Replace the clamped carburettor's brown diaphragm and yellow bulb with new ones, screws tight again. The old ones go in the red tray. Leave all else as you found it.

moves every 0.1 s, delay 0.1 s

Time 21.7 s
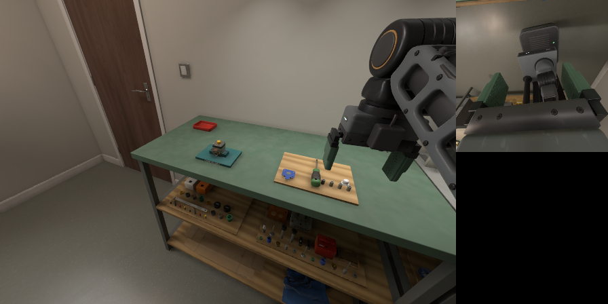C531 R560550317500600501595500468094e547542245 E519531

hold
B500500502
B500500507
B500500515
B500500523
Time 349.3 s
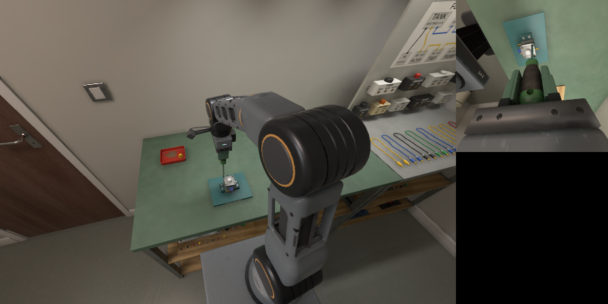C547 R494620360500600500467500594032e523539288 E485547

R503500497500441500500
R504500498500441500500
R504500498499440500500
R503500499499444500500
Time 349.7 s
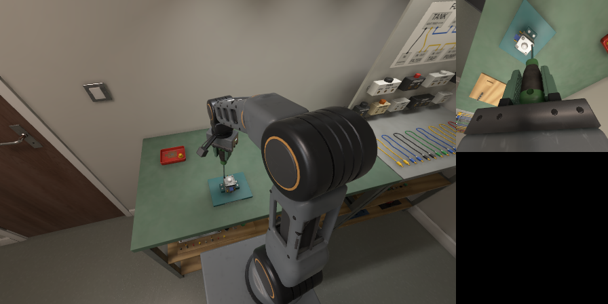C547 R495620359500600500406500534032e524539287 E485547

R502503500500465500500
R501505500
hold
hold
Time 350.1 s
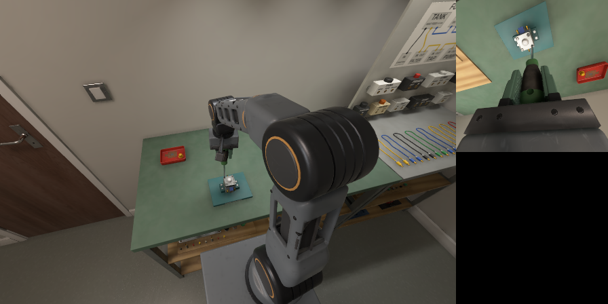C547 R495620359500600500400500492032e524538287 E485547

R500501500
R500496500
R500492500
R500490500500500500500
R500494500
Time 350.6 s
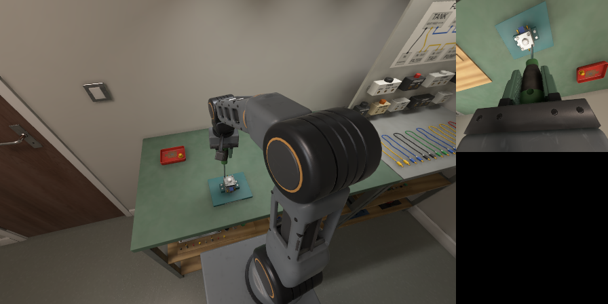C547 R496619359500600500400500492032e524538285 E485547

hold
hold
hold
R500500504
R499501506
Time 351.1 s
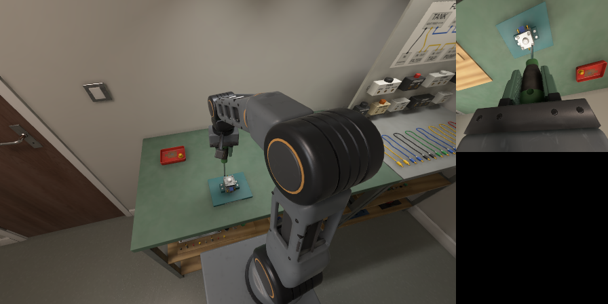C547 R496617359500600500400500492032e524538285 E485547

R499503505
R500504502
R501505500
R500506499
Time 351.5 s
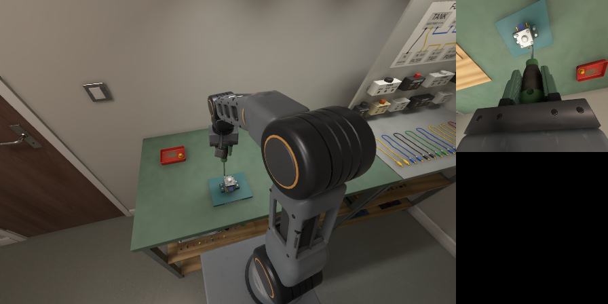C547 R495618361500600500400500492032e524539287 E485547

R500504500
R500501500
hold
hold
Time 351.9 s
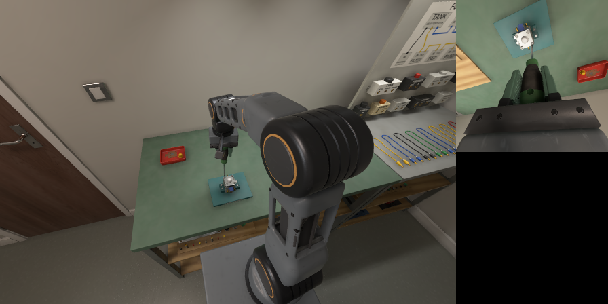C547 R495620361500600500400500492032e523539288 E485547

R500500500
R500501500
hold
R500501500
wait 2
R500501500500499500509
hold
R500502500500500500500
hold
